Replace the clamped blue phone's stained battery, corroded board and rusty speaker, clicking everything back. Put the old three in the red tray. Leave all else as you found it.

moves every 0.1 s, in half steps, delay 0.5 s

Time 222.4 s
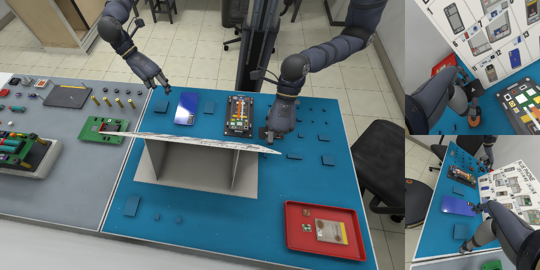C560 R452633385501600500584499446095t515492624i524601626m506602625r490540566l479539560e435575472 L547644338492600502516500599027t516482607i516424608m506455563r490457556l478458551e624606404

L487532510
hold
L500504500
hold
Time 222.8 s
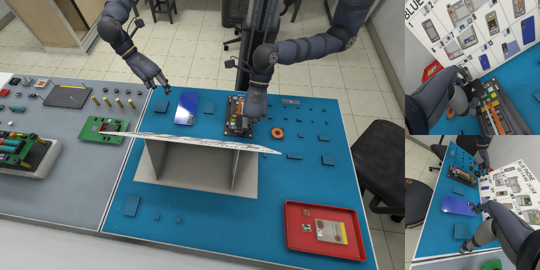C560 R451633385501600500584499446095t515492624i524601626m506602625r490540566l479539560e435575472 L530647352491600502515500599027t516482607i516425608m506455563r490457556l478458551e613608408

hold
hold
hold
hold
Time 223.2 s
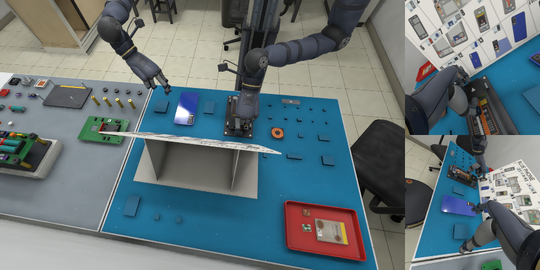C560 R451633385501600500584499446095t515492624i524601626m506602625r490540566l479539560e435575472 L527652354491600502515500599027t516482607i516425608m506455563r490457556l478458551e609608409

L501508499
L501516499t499495499r500499500
L501516499
L500510500
L500504500
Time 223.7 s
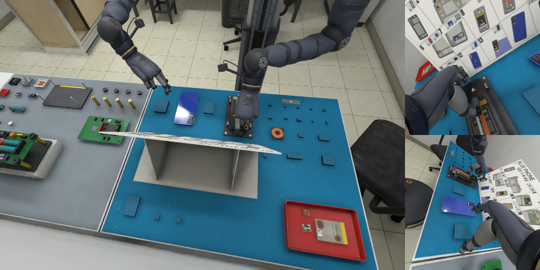C560 R451633385501600500584499446095t515492624i524601626m506602625r490540566l479539560e435575473 L527652353491600502515500599027t516482607i516425608m506455563r490457556l478458551e609608409

hold
hold
Lt500497499i501503499
Lt500500499i500501500
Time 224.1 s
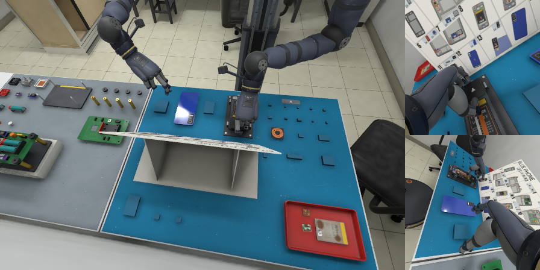C560 R451633385501600500584499446095t515492624i524601626m506602625r490540566l479539560e435575473 L527654353491600502515500599027t516482607i516424608m506455563r490457556l478458551e609608410

Lt500502500i500498500
Lt499503501i499497500
Li499497501m500500501
Lt500502501m500501505r500501502l500501501
hold
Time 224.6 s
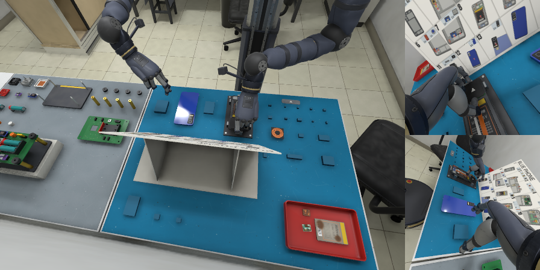C560 R451633385501600500584499446095t515492624i524601626m506602625r490540566l479539560e435575473 L527655353491600502515500599027t516482607i516424608m506455563r490457556l478458551e609608410

L500496500m500501505l500501501
L500494500r500500502l500500502
L500494500m500500503r500500503
Lm500500504r500500504l501501505
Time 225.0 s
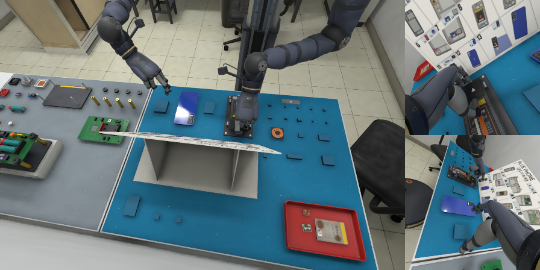C560 R451633385501600500584499446095t515492624i524601626m506602625r490540566l479539560e435575472 L527655353491600502515500599031t515484607i516422608m506455563r490457556l478458551e609608410

Lm500500504r500500504l501501503
Lm500500503r500500502l500500503
Lm500500502r500500502l500500502
Lr500500502
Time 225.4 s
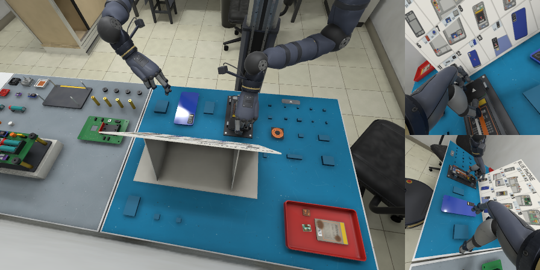C560 R451633385501600500584499446095t515492624i524601626m506602625r490540566l479539560e435575472 L527654353491600502515500599031t515485608i516421609m506456569r490458558l478459553e609608410

Lt501492499i501508499m500500501r500502503l501501502
L500500500497500497500t500496500i500503500
Lt501489498i502510497m500500498r500501500l501500499
Lt501497499i501505499m500500501r500500501l500500501
L501502501m500500501r500500501
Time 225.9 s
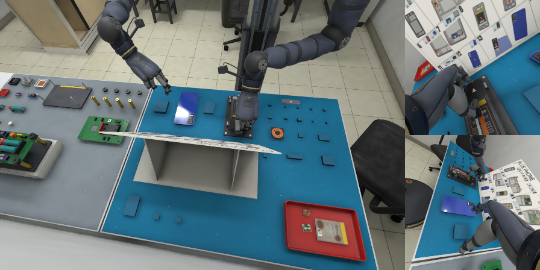C560 R451633385501600500584499446095t515492624i524601626m506602625r490540566l479539560e435575472 L527654353491600502515500599031t515485608i516421609m506457574r490458563l478460558e609608410

L501506501i500501501m500500501
L501512501t500499500
L500518500t500497499i501505499m500500499r500500499l501500500
L500522500t501488497i502513495m500500497r500500497l501500497
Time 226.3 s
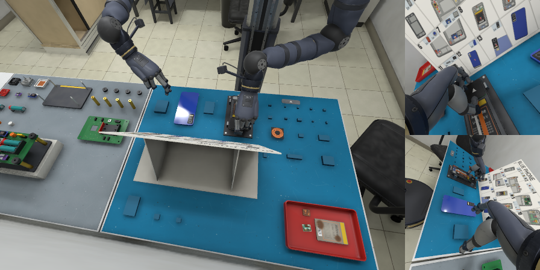C560 R451633385501600500584499446095t515492624i524601626m506602625r490540566l479539560e435575473 L527654353492600501515501599020t516477607i517429607m506456573r490459565l479461558e609608410

L501526501t502485496i503515494
L503528500t502487497i502510497m500500497r500500497
Lt501494501i499499502m500500497r500500497l501500497
L501514499t500500503i498495503m500500497r500500497
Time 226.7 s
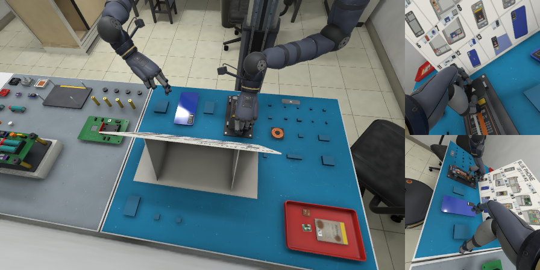C560 R451633385501600500584499446095t515492624i524601626m506602625r490540566l479539560e435575472 L527655353492600500515501599018t517477606i517431607m506457574r490460566l478461560e609608410

L503500497t500503504i498493504m500500497r500500497
L503494497t501506504i499493504m500500497r500500497l500500498
L503496500t500506503i499494503m500500497
L501498501t500505501m500499498r499499499l500499499
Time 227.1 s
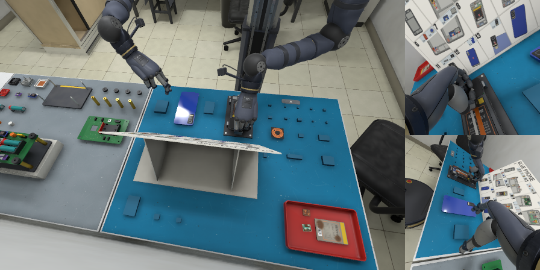C560 R452633385501600499584499446095t515492624i524601626m506602625r490540566l479539560e435575473 L526656353492600500515501599002t517467601i520444602m506457571r490460563l479461557e609608410

Lt500503501i499497501m500499500r499498500l500499500
Lt500503501m500500502r500499501l500499501
L501488499
L501466499m500501504r500501503l500501503e503500492
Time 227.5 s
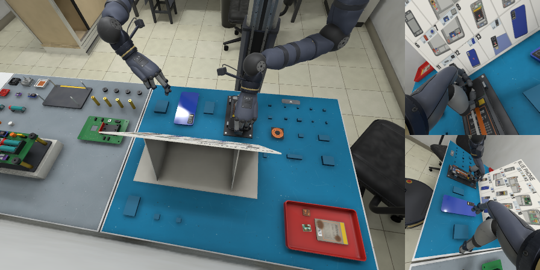C560 R451633385501600500584499446095t515492624i524601626m506602625r490540566l479539560e435575473 L527656353492600501515501599007t517468605i518437606m506456567r490460559l479461554e609608410

L514450509i500499500m500500506r500502504l500501504e513498496
L539446521m500500506
L562460532r500501503l500500503
L578482541r500500502
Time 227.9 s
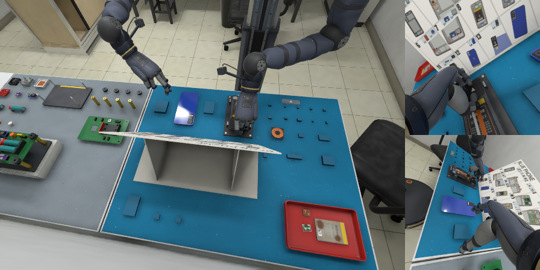C560 R451633385501600500584499446095t515492624i524601626m506602625r490540566l479539560e435575472 L527655353493600501515501599012t517472606i517434607m506456567r490459559l479460554e609608410

L587496544
L590502544501502499500r500499501
L590502544r500499501e597464532
L587502544e598454530
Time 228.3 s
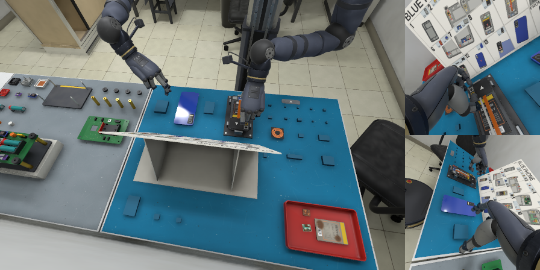C560 R451633385501600500584499446095t515492624i524601626m506602625r490540566l479539560e435575472 L532645356492600500515501599013t517473606i517433607m506456573r490461563l478461558e613608411

L587502544e596446530
L588502546e594438529
L588502546
L590504544500502500500
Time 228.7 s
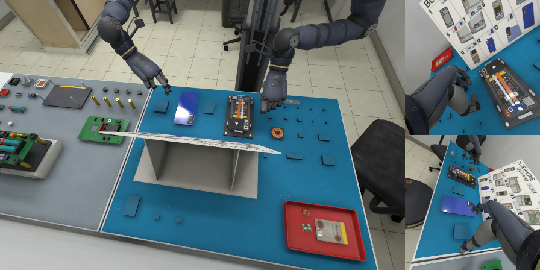C560 R451633385501600500584499446095t515492624i524601626m506602625r490540566l479539560e435575472 L551644365493600501516500599013t517473606i517433607m506456574r490460565l478461559e632604419

L574520537
L550550526
L527562513
L510554504
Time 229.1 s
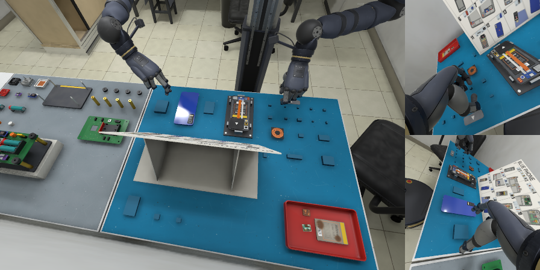C560 R452633385501600500584499446095t515492624i524601626m506602625r490540566l479539560e435575472 L571644375493600501516500599013t517473606i517433607m506456574r490460566l478461559e653592425

L501534501
L499514501
L500504500
hold
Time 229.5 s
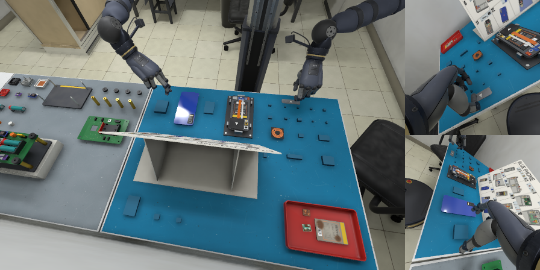C560 R452633385501600500584499446095t515492624i524601626m506602625r490540566l479539560e435575472 L584649381492600501517500598013t517473606i517433607m506456574r490460566l478461559e667578429

hold
hold
hold
hold
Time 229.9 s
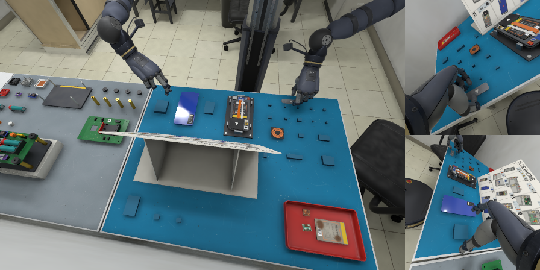C560 R451633385501600500584499446095t515492624i524601626m506602625r490540566l479539560e435575473 L586657382493600501517500599013t517473606i517433607m506456574r490460566l478461559e665580431

L499512501e496506496
L497524503e492510497
L497522503
L499514501
L500508500501500499500
L500502500
hold
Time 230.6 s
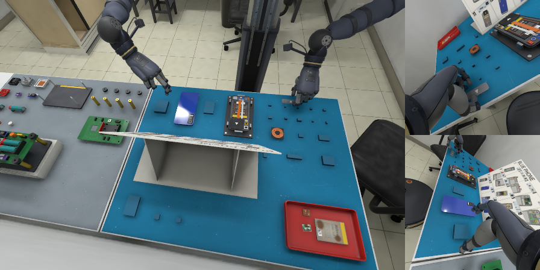C560 R451633385501600500584499446095t515492624i524601626m506602625r490540566l479539560e435575473 L586658382493600501517500599013t517473606i517433607m506456574r490460566l478461559e665580430

hold
Lt500495500i500505500
hold
hold
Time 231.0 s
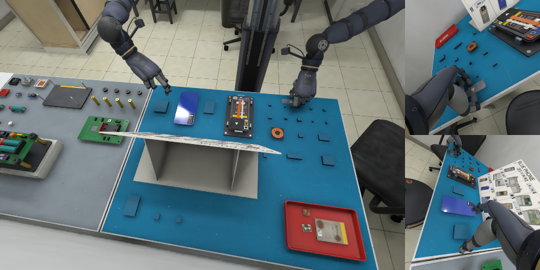C560 R451633385501600500584499446095t515492624i524601626m506602625r490540566l479539560e435575473 L585662383493600501517500599013t517473606i517433607m506456574r490460566l478461559e664582430

Li500505500
Lt500503500
Lt500503500i500501500
Lt500498499i500502499m500500499r500500499
Lt501494498i501504498m500500497r500500497l501500497
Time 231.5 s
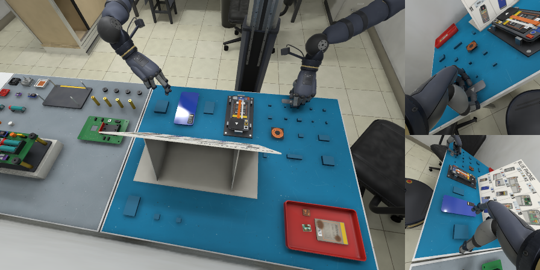C560 R451633385501600500584499446095t515492624i524601626m506602625r490540566l479539560e435575473 L585662383493600502517500599010t517471606i517435608m506456574r490460566l478461559e664582430

hold
Lm500500497r500500497
L500498500t499500502i499498502m500500503r500500503l500500503
L500494500t500500501i500500501m500500502r500500502l500500502
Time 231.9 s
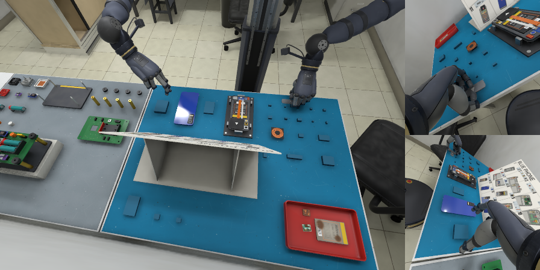C560 R451633385501600500584499446095t515492624i524601626m506602625r490540566l479539560e435575473 L585662383493600502517500599006t517470606i518440608m506456574r490460566l478461559e664582430

L500488500t499499502i499499502m500500503r500500503l500500503
L500478500t500499500i500502500l500500501
L500476500t500496499i500504499m500500498r500500498l500500499
L500480500t500499500i500499500m500500501r499500500l500501500
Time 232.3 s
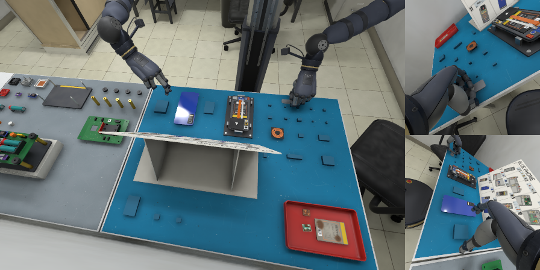C560 R451633385501600500584499446095t515492624i524601626m506602625r490540566l479539560e435575473 L585662383493600502517500599000t518465604i519444606m506456571r490460563l479461556e664582430

L500486500i500498500r500500501l500500501
Ll500500501
hold
hold
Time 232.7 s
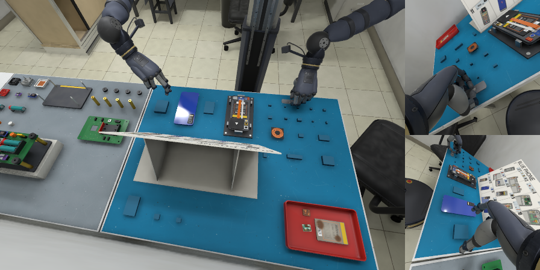C560 R451633385501600500584499446095t515492624i524601626m506602625r490540566l479539560e435575473 L585660383493600502517500599000t518465606i518443608m507457573r490460566l479461559e665581430

Lt500509501i499492500
Lt500510500i499491500
hold
hold
